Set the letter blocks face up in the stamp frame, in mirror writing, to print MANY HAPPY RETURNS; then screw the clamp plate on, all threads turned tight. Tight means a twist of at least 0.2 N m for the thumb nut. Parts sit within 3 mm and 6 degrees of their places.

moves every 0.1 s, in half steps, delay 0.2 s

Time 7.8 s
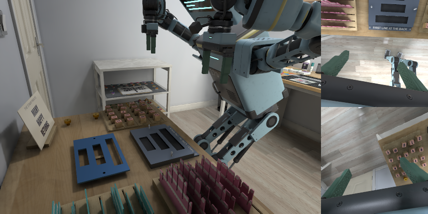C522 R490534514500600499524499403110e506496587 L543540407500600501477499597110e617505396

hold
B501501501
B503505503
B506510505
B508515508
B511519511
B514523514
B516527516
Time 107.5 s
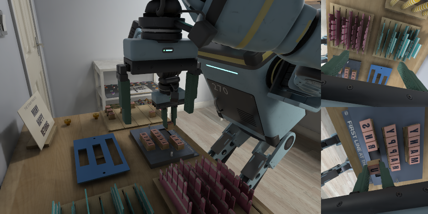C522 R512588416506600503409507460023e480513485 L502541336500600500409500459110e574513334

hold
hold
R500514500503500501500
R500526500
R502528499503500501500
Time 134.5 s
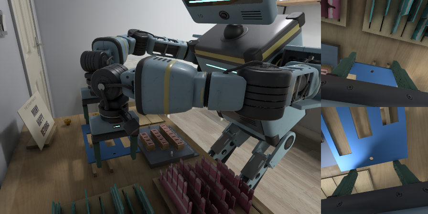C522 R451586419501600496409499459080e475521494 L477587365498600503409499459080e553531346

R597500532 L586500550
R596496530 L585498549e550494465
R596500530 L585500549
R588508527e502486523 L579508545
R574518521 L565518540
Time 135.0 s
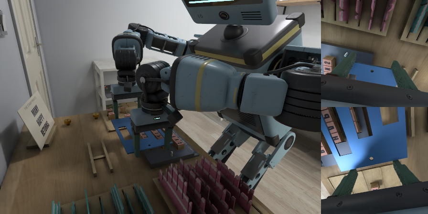C522 R475586429501600496409499459080e474516507 L501587376499600503408500460080e568530334

R549528510 L540530528
R524532500 L515534517
R510520493 L501522513
hold
hold
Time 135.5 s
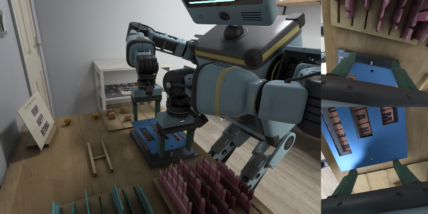C522 R490593436501600496409500459080e473516510 L516593382499600503408500460080e574533330

R507500490 L498500510504498503500
R505504491 L498504510
R505504491 L498506510
R505504491 L498506510
R505504491 L496506511
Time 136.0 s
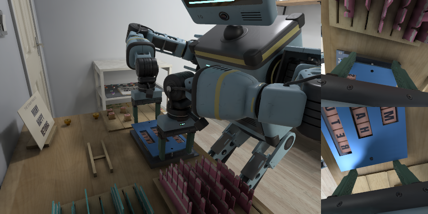C522 R490594436501600496409500459080e473516510 L516594382499600503409500459080e575533330

R505504491 L495506509
R505504491 L495506509
R507506490 L497504508
L497502508
hold
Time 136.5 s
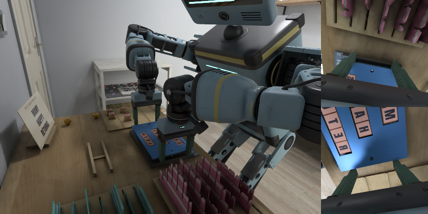C522 R490596436501600496409500459080e473518509 L516597382499600503409500459080e574535330

hold
hold
R505502491 L496502511
R505506491497498499500 L495508509
R504506494500498500500 L497508508501500502500
R504504494503500501500 L498504505497500499500
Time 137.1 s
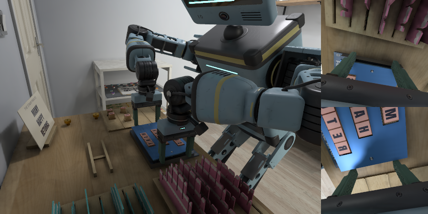C522 R490597436501600496409500459080e473518509 L516598383499600503409500459080e574536330

R503502496503500501500 L499502503496500500500
R502500499501498502500 L499500503497500499500
R501500502 L502498499e502492499
R498494505500500500460 L504494494
R498468505500500500460 L504468494
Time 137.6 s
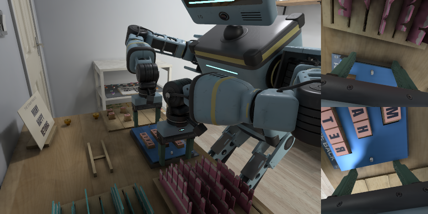C522 R490598436500600500409499459080e473518507 L516599382500600499409500459080e573535331

R495444503500498500460 L502440499
R477442502500488500470 L500414500
R454458506501478502500e502492510 L501400497e506450504
R436478506502470504500e501494515 L503396488500498500500e516446501
R427494505502466504500e499504512 L507402472500500500460
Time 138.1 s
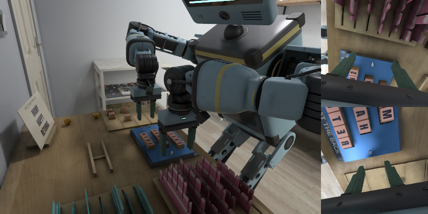C522 R488589437499600500411499455038e474514510 L517587382500600500409500459080e575530330

R426500506502464504500e497510512 L514416449500508500460
R424502507503464505500 L518432430499516498460
R423502505503464505500 L521456413501522497471
R423502505503464505500 L523474403502524499500
R425502504503464505500 L525488398500522500500
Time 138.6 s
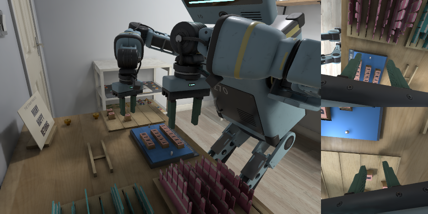C522 R468586438495600500429497430036e473515513 L519563371500600499406500465050e583519329

R426502506503462505500 L526494400499520498500
R426502506503462505500 L523496416499518498500e541506489
R423502505502464504500 L516498440498514501500e532500494
R425502504502464504500 L507498468498508501500
R424502507503462505500
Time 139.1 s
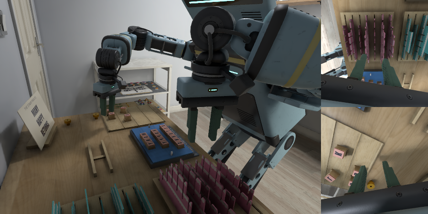C522 R446587440490600500461496408036e472520512 L526559344500600500401500485036e599522323

R425500504501462506500 L499500498
R425502504501464506500
R425502504503464505500
R425502504503464505500
R425502504503462505500
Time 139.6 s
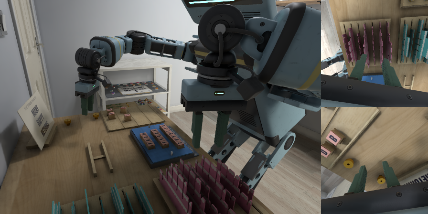C522 R425587441486599498494497400036e472525507 L527559341500600500401500488036e600522323

R428504503503464505500
R446516503502474504500
R468528502499484503500
R485520501499492503500
R496508500
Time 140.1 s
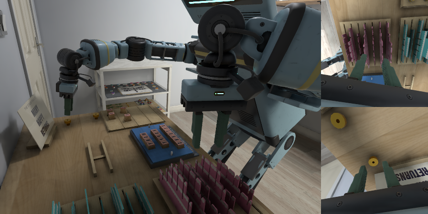C522 R407590442484599495523499403036e473532497 L527559341500600500401500488036e600522323

hold
hold
hold
R498516501502514499500
R501530502502524499500
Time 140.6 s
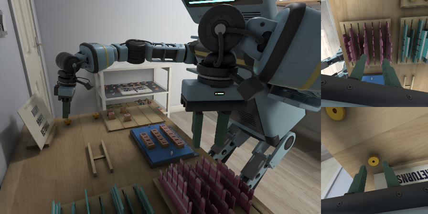C522 R406592442483598495525499403036e473533496 L527559341500600500401500488036e600522323

R503534501502518499500
R500528500
R500518500
R500508500
hold
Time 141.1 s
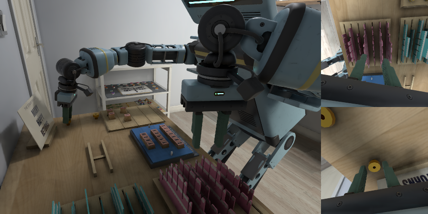C522 R406598442483599498514500401036e473536494 L527559341500600500401500488036e599522323

hold
R500500500500500500478
hold
hold
hold
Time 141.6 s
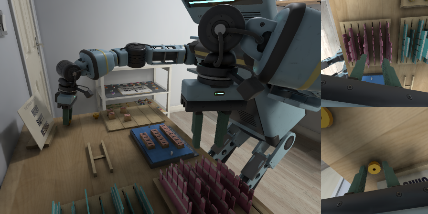C522 R406599442483599498514500401026e473537494 L527559341500600500401500488036e600522323

hold
hold
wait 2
Re500512504
hold
Re500514504
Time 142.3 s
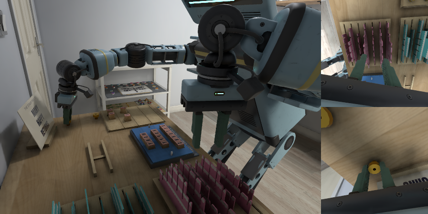C522 R406599442483599498514500401024e473538494 L527559341500600500401500488036e600522323

R500494500
R500466500
R506436495
R532432483500504500500e497472521
R560444467500508500500e496476529
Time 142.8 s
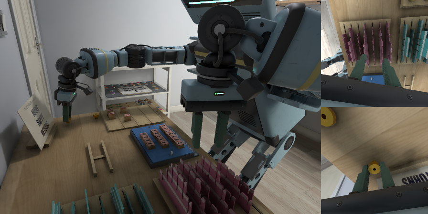C522 R406594442483598498513500401024e473538495 L526559341500600500401500488036e599522323

R580470458500512500500e496478524
R590490451500512500500e499490516
R595500449500512500500e500496504
R597502448499512498500e501494488
R597500448499514498500
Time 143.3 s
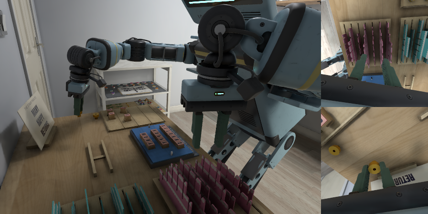C522 R425585432482598499505500400024e472532500 L527559341500600500401500488036e600522323

R595500449500514500500
R593500450500512500500
R595498449500512500500
R595498449500514500500
R595500449500514500500
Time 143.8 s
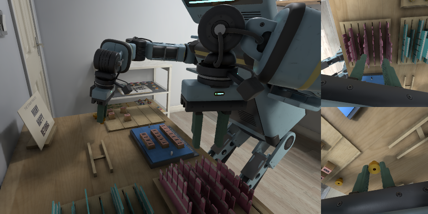C522 R454585417482598501492500400024e474530493 L527559341500600500401500488036e600522323

R594500447499512498500
R595500449499512498500
R595500449500512500500
R595500449500512500500
R595498449500512500500
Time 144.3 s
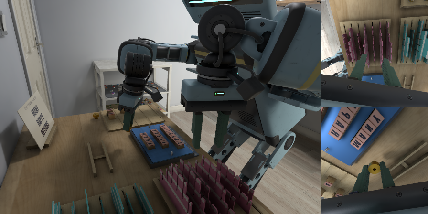C522 R478585405483598503480500402024e478530481 L527559341500600500401500488036e600522323

R595498449500512500500
R593500448498512501500
R590502451498512501500
R571510462500510500500
R548514475499506498500
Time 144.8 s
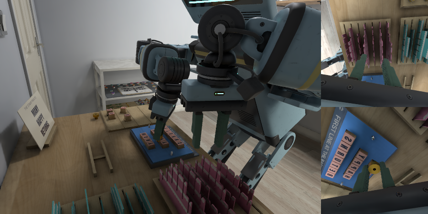C522 R504585391483598505469499405024e489530463 L527559341500600500401500488036e600522323

R523510487
hold
R500502500500500500500
hold
R498502501
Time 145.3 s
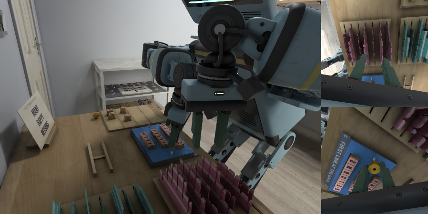C522 R513587386484599505465499406024e496531456 L527559341500600500401500488036e599522323

R496512500
R494522501
R496518500
R498508501
R500504500
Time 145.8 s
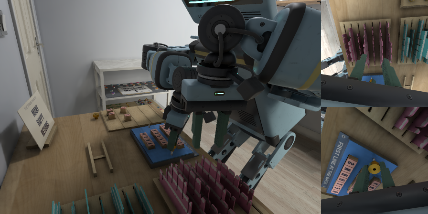C522 R512590386484599505465499406024e496533456 L527559341500600500401500488036e600522323

R500506500
R500508500
R500508500
hold
hold
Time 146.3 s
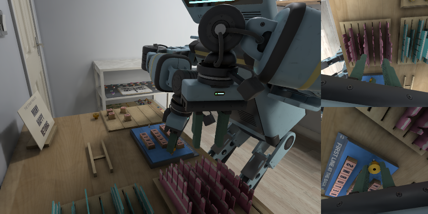C522 R512592386484599505466499406024e496534456 L527559341500600500401500488036e600522323

R500502500
R500504500
R500508500500500500512
hold
hold
R500500500
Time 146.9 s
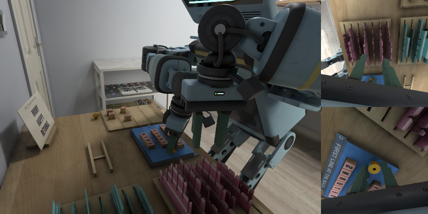C522 R512593386484599505465499406036e496535456 L527559341500600500401500488036e600522323

R500496500
R497470504
R489446510
R462454533499500498500
R437478558498502496500
R422494570500502496500
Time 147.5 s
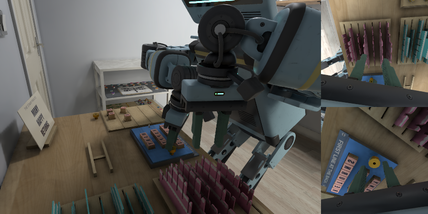C522 R510586388484599505466499406036e493531460 L527559341500600500401500488036e600522323

R422500570500500496500
R423504571499500494500e450498587
R423504571497500495500
R421504572498500496500
R423504571500500496500
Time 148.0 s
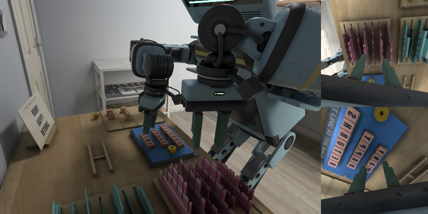C522 R489585407488599504465499406036e478530482 L527559341500600500401500488036e600522323

R422504570500500496500
R422504570498500496500
R423504571497500495500
R423502571
R422504570500502496500
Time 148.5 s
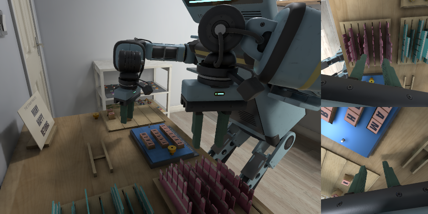C522 R468586426492600502465499406036e471533504 L527559341500600500401500488036e600522323

R422504570500500496500
R423504571497500495500
R423504571497500495500
R423504571498500496500
R427506565498500496500
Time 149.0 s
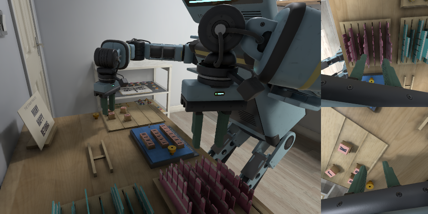C522 R446587445497600500465499406036e470535520 L527559341500600500401500488036e600522323

R444518550
R466528531
R484520514
R495506503500502500500
R500500500
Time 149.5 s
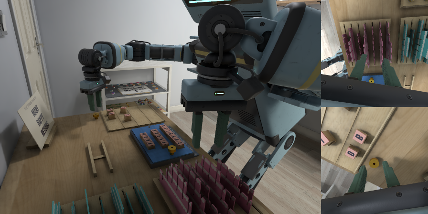C522 R431591459500600499465499406036e471537525 L527559341500600500401500488036e600522323

hold
hold
hold
R499510498502508499500
R499518498502518499500e500500496
